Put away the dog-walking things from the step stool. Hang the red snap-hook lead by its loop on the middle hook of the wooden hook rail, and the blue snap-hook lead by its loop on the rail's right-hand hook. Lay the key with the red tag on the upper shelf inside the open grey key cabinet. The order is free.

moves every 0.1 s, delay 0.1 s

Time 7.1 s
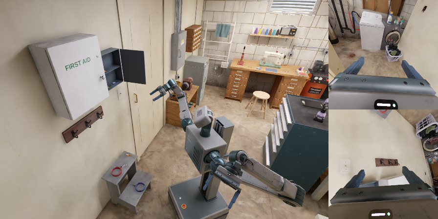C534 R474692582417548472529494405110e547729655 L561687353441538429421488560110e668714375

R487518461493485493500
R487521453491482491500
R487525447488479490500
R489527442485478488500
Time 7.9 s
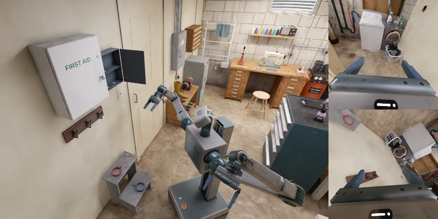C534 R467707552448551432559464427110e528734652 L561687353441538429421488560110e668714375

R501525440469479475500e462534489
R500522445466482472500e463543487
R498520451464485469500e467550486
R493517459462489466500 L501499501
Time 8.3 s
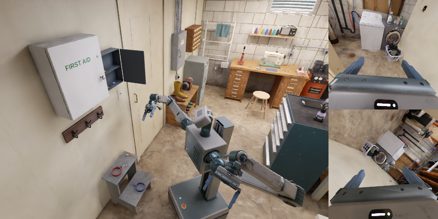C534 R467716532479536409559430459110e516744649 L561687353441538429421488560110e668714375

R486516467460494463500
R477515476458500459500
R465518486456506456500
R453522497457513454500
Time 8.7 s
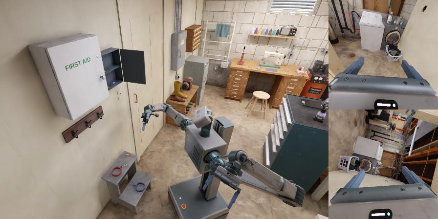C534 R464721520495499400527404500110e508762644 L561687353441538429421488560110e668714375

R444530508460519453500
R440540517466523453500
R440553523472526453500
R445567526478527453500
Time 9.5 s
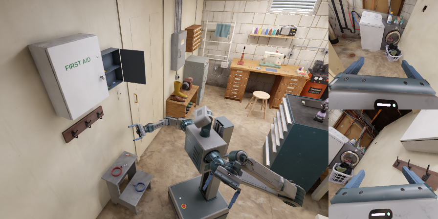C534 R431753528430473434459439568110e517799634 L561687353441538429421488560110e668714375

R506611519500517453500
R519609516503514454500
R530603513505511456500
R539595510506508459500
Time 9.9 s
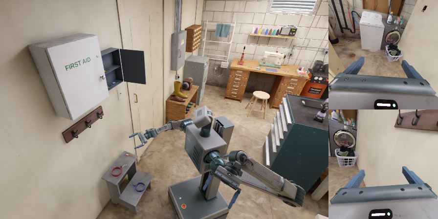C534 R431791535414519452449467579110e529812630 L561687353441538429421488560110e668714375

R546586507506505462500
R549575505506503465500
R550564504506502469500
R547553504506500473500
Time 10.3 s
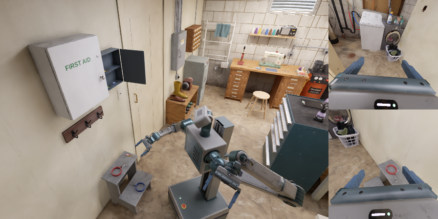C534 R443816537424551459444482581110e536817627 L561687353441538429421488560110e668714375

R543543503505500477500
R537533502504499481500
R529524501503499485500
R520516501502499490500
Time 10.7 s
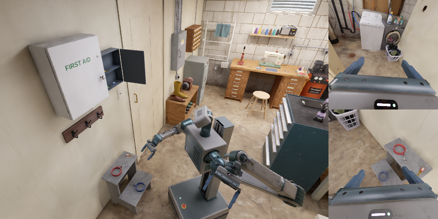C534 R458832538442573463441494580110e544821625 L561687353441538429421488560110e668714375

R512509501
hold
hold
R501499501500500499500
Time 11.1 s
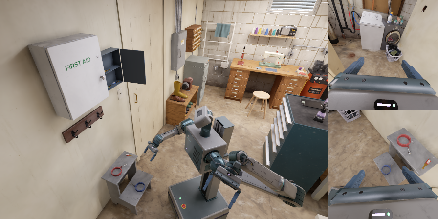C534 R462836538448577464440496580110e545822624 L561687353441538429421488560110e668714375

hold
hold
R500501500500500500460
R499509499500498500460
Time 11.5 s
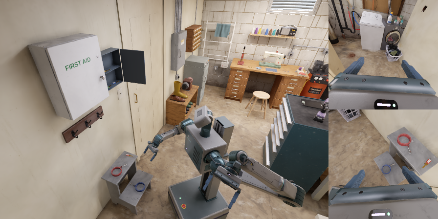C534 R462836538448578464440497580110e544821625 L561687353441538429421488560110e668714375

R498521499501496499460
R496536498501492499500
R494549498502490498500
R493560497502488498461
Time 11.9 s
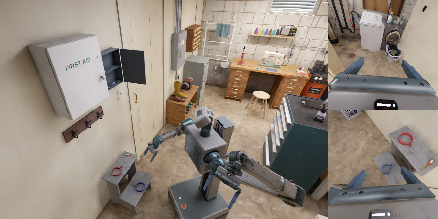C534 R462841538450578463437497578091e547824622 L561687353441538429421488560110e668714375

R493567497502487497500
R493571496502486497500
R493572497503486497500
R493572496503485497500
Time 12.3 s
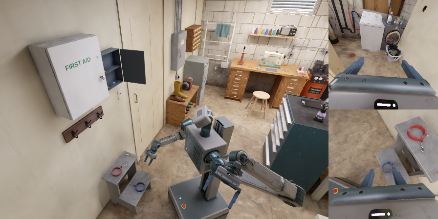C534 R459861537458581458427497568052e553832613 L561687353441538429421488560110e668714375

R493572497503485498500
R493572496503485498500
R493572497503486497500
R492572497503486497500
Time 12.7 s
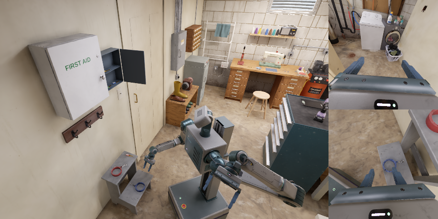C534 R457884536467583455417497555052e555838602 L561687353441538429421488560110e668714375

R493572497503486497500
R493571496502486498500
R493569494502488498500
R493566492502490498500
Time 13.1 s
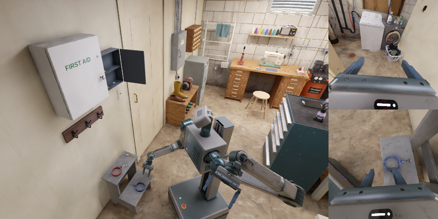C534 R454910534478585453408499540052e548844587 L561687353441538429421488560110e668714375

R493562489502492498500
R494557488
R495551487501497500500
R497541488
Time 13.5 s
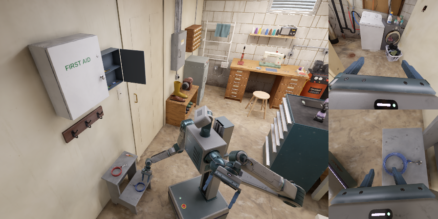C534 R451930531484586452405500532052e539846576 L561687353441538429421488560110e668714375

R497530490
R498518494
hold
hold
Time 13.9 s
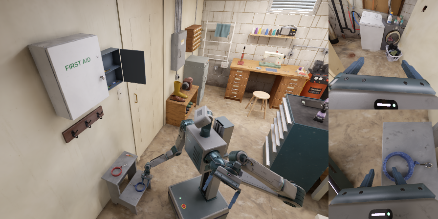C534 R450940528484586452405500531052e535847570 L561687353441538429421488560110e668714375

hold
hold
hold
hold
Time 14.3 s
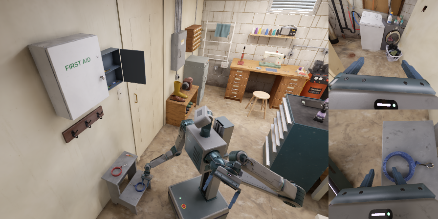C534 R450940528484587453405500531052e535847570 L561687353441538429421488560110e668714375

hold
hold
R500498501
hold
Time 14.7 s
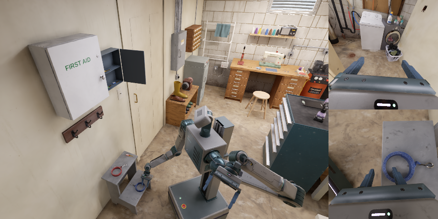C534 R450940528484587453405500531052e535847570 L561687353441538429421488560110e668714375

hold
hold
R498508495
R496517491
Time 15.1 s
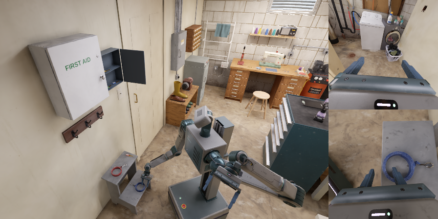C534 R450940528484587453405500531052e535847570 L561687353441538429421488560110e668714375

R495523488
R496524490
R498516493
R499508496
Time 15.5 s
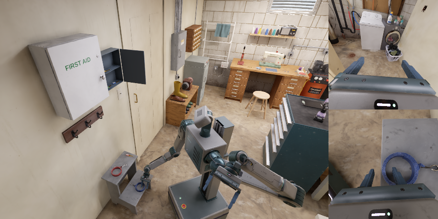C534 R449947524484587452405500531052e528846564 L561687353441538429421488560110e668714375

hold
R500500500500500500460
R500500500500500500460
R500500500500500500460
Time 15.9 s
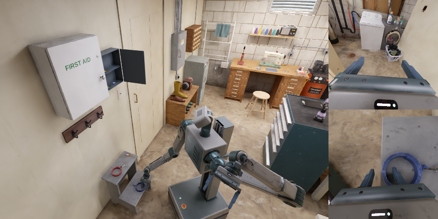C534 R449948524484587453405500531052e528846564 L561687353441538429421488560110e668714375

R500499500
R500499501500500500461
hold
hold
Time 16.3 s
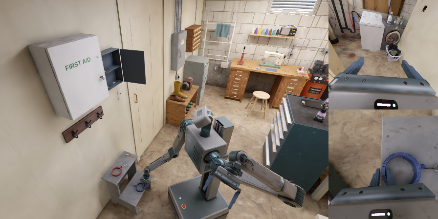C534 R449949524484587453405500531017e528846563 L561687353441538429421488560110e668714375

hold
R500499500
hold
hold
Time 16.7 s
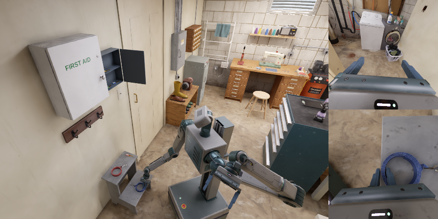C534 R449949524484587453405500531017e527846564 L561687353441538429421488560110e668714375

R501488499
R503475499
R508458497499502501500
R512445495498504502500
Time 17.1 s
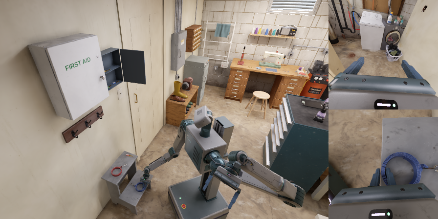C534 R449946523484587453405500531017e530846565 L561687353441538429421488560110e668714375

R518435491496508505500
R521429489495511507500
R520425488493514509500
R514422488491516510500
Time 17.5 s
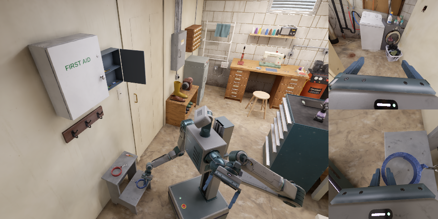C534 R453928522478585452407497538017e546848572 L561687353441538429421488560110e668714375

R505420490490517511500
R497419493489517513500
R489418495489517514500
R484418497489518515500
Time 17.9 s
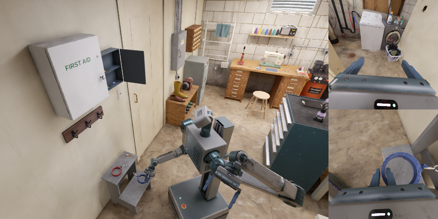C534 R456904518460577450416492554017e561847578 L561687353441538429421488560110e668714375

R480418498488518515500
R479418500488518516500
R478418500488518516500
R478418501489518516500
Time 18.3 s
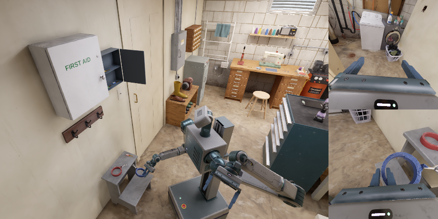C534 R451879517439563452430487571017e566846581 L561687353441538429421488560110e668714375

R478419501489518515500
R477419501489518515500
R477419502489518514500
R476419503490518514500
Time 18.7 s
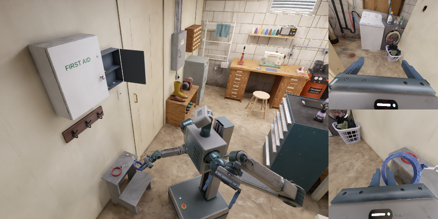C534 R444853517422546459448486584017e567847578 L561687353441538429421488560110e668714375

R475420505490518513500
R475421506490518512500
R474421506490518511500
R474422507490518511500
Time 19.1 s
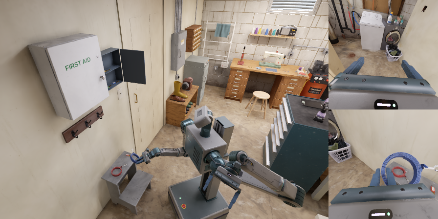C534 R436828518409530471467490594017e560849569 L561687353441538429421488560110e668714375

R473422507491518510500
R473422508491518510500
R473422508491518509500
R473423509491518509500
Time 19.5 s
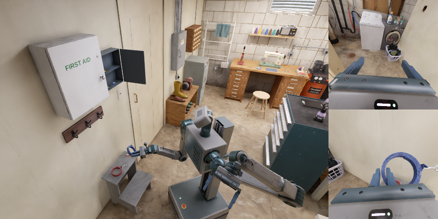C534 R427804520403518487486498599017e547850554 L561687353441538429421488560110e668714375

R473424509491518508500
R473425509491518507500
R472425509491517507500
R472424510491517507500
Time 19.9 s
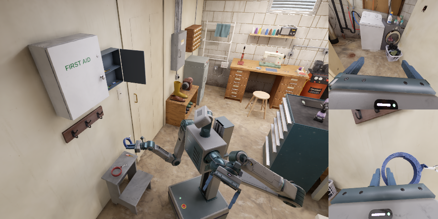C534 R418781522401509505506507600017e528845538 L561687353441538429421488560110e668714375

R472425510491517507500
R472425511491517506500
R472426510491517506500
R472426510492517506500
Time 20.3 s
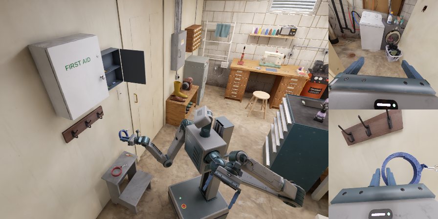C534 R409758525403504523523518596017e507833525 L561687353441538429421488560110e668714375

R472426510492517506500
R472426511492517505500
R472426511491517505500
R472427511491516505500
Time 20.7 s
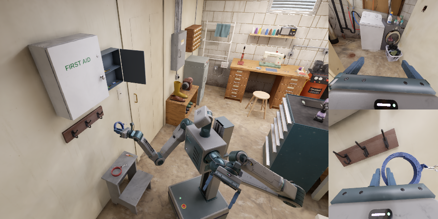C534 R399735528408501540539528588017e488815517 L561687353441538429421488560110e668714375

R474432510492515505500
R477440509493513504500
R482452508495511503500
R487464506496508502500
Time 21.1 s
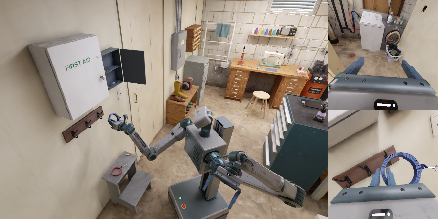C534 R390714530417501555552538577017e474794514 L561687353441538429421488560110e668714375

R492477505
hold
hold
hold
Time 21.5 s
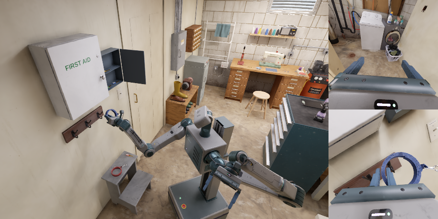C534 R387705532421502561556542571017e469783513 L561687353441538429421488560110e668714375

R501499501
hold
hold
hold
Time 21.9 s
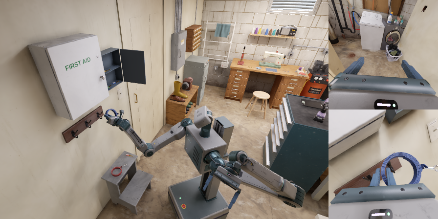C534 R387704532421502561556542571017e469783513 L561687353441538429421488560110e668714375

R501499502
hold
R502499502
hold
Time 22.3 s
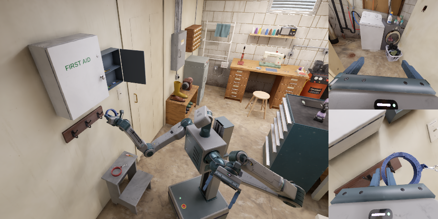C534 R387704532421502561556542571017e469783513 L561687353441538429421488560110e668714375

hold
R501499502
hold
hold
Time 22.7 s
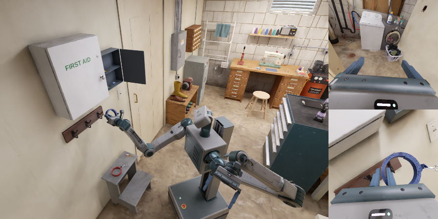C534 R387704532421502561556542571017e469783513 L561687353441538429421488560110e668714375

R491498506
R481498510
R468499517
R459502521500500501500
